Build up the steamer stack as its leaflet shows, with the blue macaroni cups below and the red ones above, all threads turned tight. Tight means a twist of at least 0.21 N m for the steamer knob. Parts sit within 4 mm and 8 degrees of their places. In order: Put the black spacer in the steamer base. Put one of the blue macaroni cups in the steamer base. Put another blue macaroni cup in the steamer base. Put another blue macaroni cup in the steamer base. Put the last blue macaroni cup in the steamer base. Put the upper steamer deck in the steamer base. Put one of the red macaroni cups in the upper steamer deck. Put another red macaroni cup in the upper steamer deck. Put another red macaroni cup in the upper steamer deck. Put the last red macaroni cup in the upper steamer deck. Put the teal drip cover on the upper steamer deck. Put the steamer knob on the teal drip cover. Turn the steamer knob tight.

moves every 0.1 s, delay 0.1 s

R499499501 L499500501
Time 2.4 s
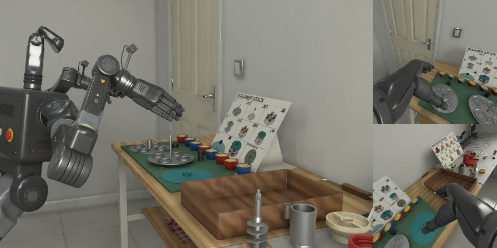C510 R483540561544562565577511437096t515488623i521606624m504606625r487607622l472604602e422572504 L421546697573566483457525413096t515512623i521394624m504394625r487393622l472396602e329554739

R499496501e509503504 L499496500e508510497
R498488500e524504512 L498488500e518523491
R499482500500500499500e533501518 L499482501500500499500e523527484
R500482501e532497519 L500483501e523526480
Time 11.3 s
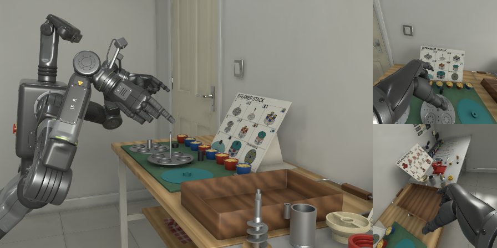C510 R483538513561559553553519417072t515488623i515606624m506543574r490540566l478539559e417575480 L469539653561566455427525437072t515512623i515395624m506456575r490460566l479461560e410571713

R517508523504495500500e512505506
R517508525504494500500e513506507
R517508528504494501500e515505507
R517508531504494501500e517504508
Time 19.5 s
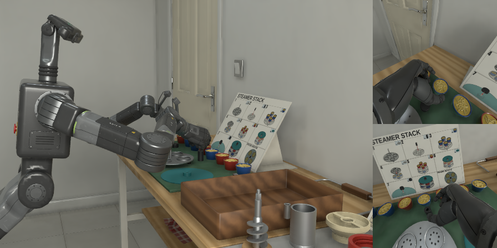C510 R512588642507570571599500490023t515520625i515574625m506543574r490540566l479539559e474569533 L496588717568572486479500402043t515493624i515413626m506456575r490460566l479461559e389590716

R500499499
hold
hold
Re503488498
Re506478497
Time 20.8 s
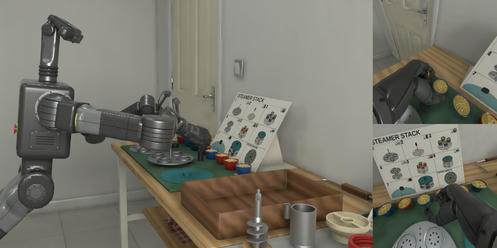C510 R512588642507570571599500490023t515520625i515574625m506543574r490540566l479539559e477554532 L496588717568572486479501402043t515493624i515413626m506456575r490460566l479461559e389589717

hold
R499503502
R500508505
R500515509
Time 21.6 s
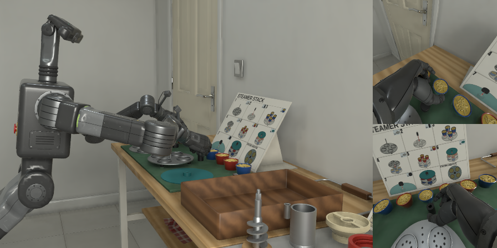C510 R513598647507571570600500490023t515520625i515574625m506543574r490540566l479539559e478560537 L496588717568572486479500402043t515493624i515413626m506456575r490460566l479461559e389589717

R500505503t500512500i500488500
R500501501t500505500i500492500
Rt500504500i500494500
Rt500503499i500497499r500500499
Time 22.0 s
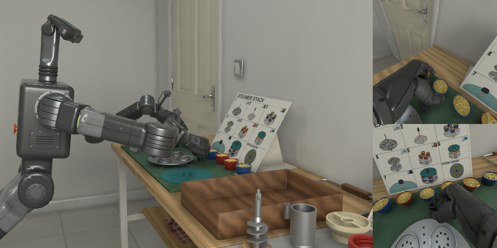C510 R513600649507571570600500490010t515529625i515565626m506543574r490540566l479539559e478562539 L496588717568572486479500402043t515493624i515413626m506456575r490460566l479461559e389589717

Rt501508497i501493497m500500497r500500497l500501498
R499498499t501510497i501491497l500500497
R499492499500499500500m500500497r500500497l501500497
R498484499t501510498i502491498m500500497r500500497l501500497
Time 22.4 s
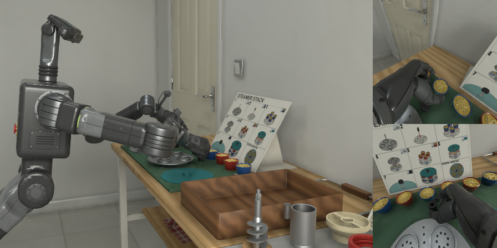C510 R513600649507571570600500490008t515531624i515564625m506543572r490540564l479539557e478562539 L496588717568572486479500402043t515493624i515413626m506456575r490460566l479461559e389589717

R495471499500499500500m500500497r500500497e503483498
R491461499500498500500i501490497m500500497r500500497l500500498e504476497
R486456498500498500500m500500497r500500497l500500498e503476496
R481457498500498500500e502479497
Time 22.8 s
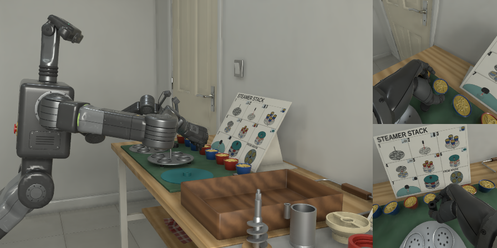C510 R511586649505571570600500492007t515531624i515564625m506544568r491540560l479539554e479555538 L496588717568572486479500402043t515493624i515413626m506456575r490460566l479461559e389589717

R475460497500498500500m500500497r499501498l500501498e501480497
R470463496500498500500e500482498
R465468496500498500500m500500497r500501498l500501499e500484499
R462474496500498500500e501486500
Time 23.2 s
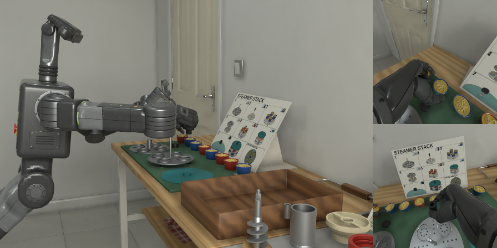C510 R499570647504571570600500495008t515531624i515564625m506544565r490541558l479540552e479546537 L496588717568572486479500402043t515493624i515413626m506456575r490460566l479461559e389589717

R464483496500498500500e501490502
R469492497500498500500m500501499r499502499l500501499e501496502
R478499498e500498504
R487503499
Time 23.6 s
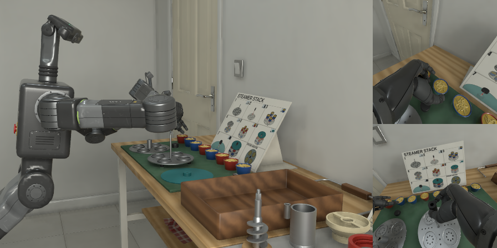C510 R485564646502571571600499498008t515531624i515564625m506544563r490542556l478541551e479542537 L496588717568572486479500402043t515493624i515413626m506456575r490460566l479461559e389589717

R494502499
R498501499
hold
hold
hold
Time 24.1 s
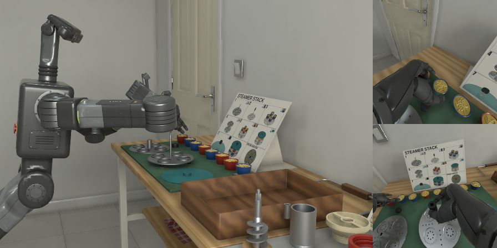C510 R483565646502571570600500498008t515531624i515564625m506545562r490543556l478541551e480542538 L496588717568572486479500402043t515493624i515413626m506456575r490460566l479461559e389589717

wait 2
R499500499
R499502499
R499504499
R499505499501500499500
R499505499
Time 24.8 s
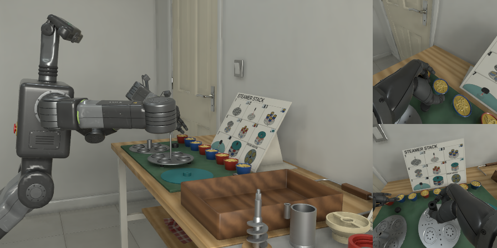C510 R483567646502571571600499498008t515531624i515564625m506545562r490543556l478541551e480543538 L496588717568572486479500402043t515493624i515413626m506456575r490460566l479461559e389589717

R499504499
R499503499
R499503499
R499503500
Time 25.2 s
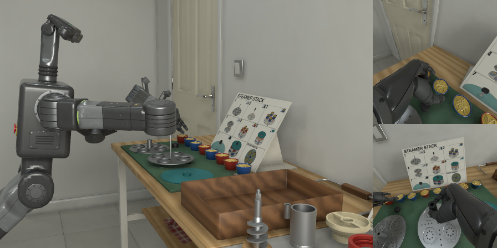C510 R483569645502570571600499498008t515531624i515564625m506545562r490543556l478541551e479544537 L496588717568572486479500402043t515493624i515413626m506456575r490460566l479461559e389589717

hold
hold
hold
R499503499t501512496i502489497 L500500499
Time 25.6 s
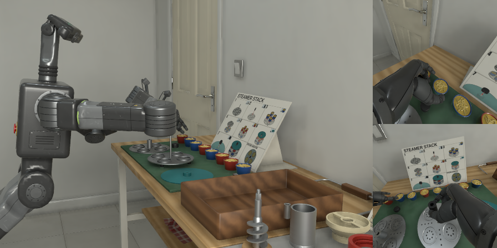C510 R483570646502570571600499498008t515531624i515564625m506545562r490543556l478541551e479545537 L496588717568572486479500402043t515493624i515413626m506456575r490460566l479461559e389589717

R499508499i502488497 L501502499
R499516499 L503506499
R499523499i502487496 L504508500
R500527499e499514498 L504510500
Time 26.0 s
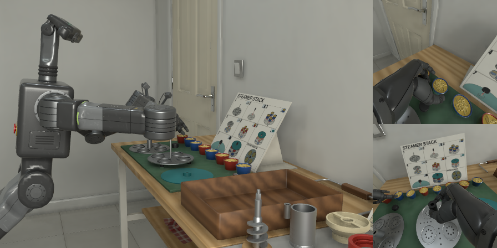C510 R483575646502570571600499498007t515532624i515564625m506545562r490543556l478541551e479548537 L497590717568572485479500402043t515493624i515413626m506456575r490460566l479461559e389589716

R500529499 L504510500
R499528499 L505510499
R499526499500500500500 L505509499
R499523499 L504509499499500500500
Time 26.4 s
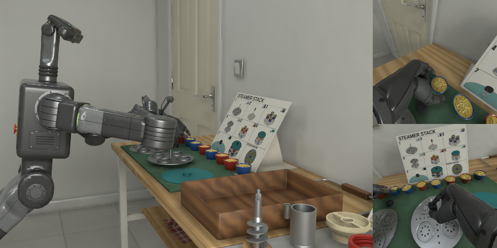C510 R483588646502570571600499498008t515531624i516563625m506545562r490543556l478541551e479555537 L499595717568572486479500402043t515493624i515413626m506456575r490460566l479461559e389591715

R499518500e498508500 L504508499
R499512500 L503507499
R499506500t501509498i501491498 L502505499t500497500i500502500
R499503499t500503499i500497499 L501503499t500491500i500507500
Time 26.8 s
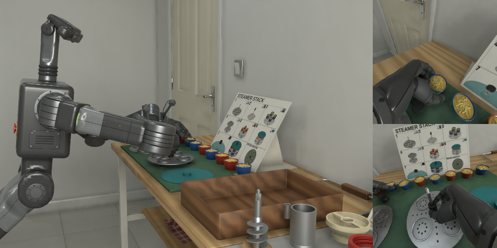C510 R483595646502571571600499498008t515531624i516564625m506545562r490543556l478541551e478559537 L501599717568572485479499402043t515493624i515413626m506456575r490460566l479461559e390592713

Rt500499500i500501500 L501501499t500489500i500511500
R500500499t500499500i500501500 Lt500497500i500503500m500500499r500500499
Rt500498500i500501500 Lt500494500i500506500m500500497r500500498l500500498
Rt500498500i500502500 Lt501489499i501511499r500500497
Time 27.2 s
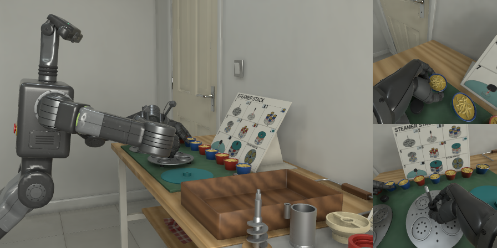C510 R483596646502571571600499498010t515529624i515566626m506545562r490543556l478541551e477560536 L501600717568572485479500402034t515486624i515419626m506456574r490460566l479461559e390593713

Rt500494500i500505500m500500502r500499501l500499501 Lm500500497r500500497l500500497
Rt500492500i500508500m500499506r501497503l501497503 Lt501487498i501514498m500500497r500500497
Rt500493500i500506500m500498507r500498506l501498505 Lt500487498m500500497r500500497l501500498
Rm500499507r500499504 Lm500500497r500500497l501499498
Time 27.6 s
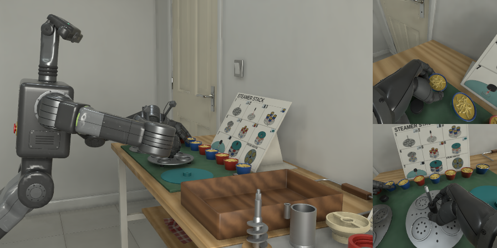C510 R483596646502571571600499498020t515522624i515572626m506544567r490540558l479539553e477560536 L501600717568572485479499402032t515485624i515420626m506456570r491460562l479461556e390593713

R499498498m500500505r500500503 L500497499m500500497r500500497l500500498
R501494493500501500500t501493500i500506500m500501504r500500502l500501503 L499492499500502500500m500500497r500500497l500500498
R505490486500502500500t501488500i500511500r500500502 L499484498500504500500
R514486476500503500500t500488500i500512500r500500502l500500503 L497473494500507500500m500500497r499499498l500499498
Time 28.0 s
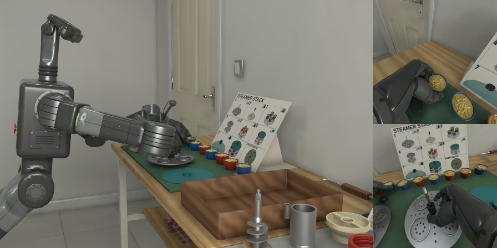C510 R483595644503571571600499497029t515517624i515577626m506543573r490540563l479539557e477560535 L502598717567572483477499403032t515485624i515420625m506456566r491460559l479460553e390592713

R525484467500505500500r500500502e493485467 L496466486501510500500e502486511
R533486463500506501500r500500502e490484464 L494466477501512500500
R537488463500507501500e488486466 L492473468500512500500t502487498m500499499r500498499l500499499
R541490463499507500500r500500501e486489469 L490481462500512500500
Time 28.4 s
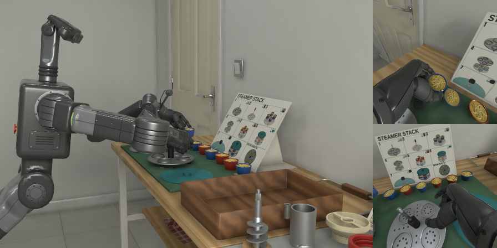C510 R495589630508571570599500489043t515507624i515587626m506544574r490540565l478539559e474554522 L500585709564572474462500407032t515485624i515420625m506456564r490460557l479459552e391587717

R542492465499507500500e487491474 L489487459500513500500
R541494466500507500500e488492478 L489495458499513500500
R542494467500507500500 L489501458499513500500
R543495467499507500500 L489503458500513500500
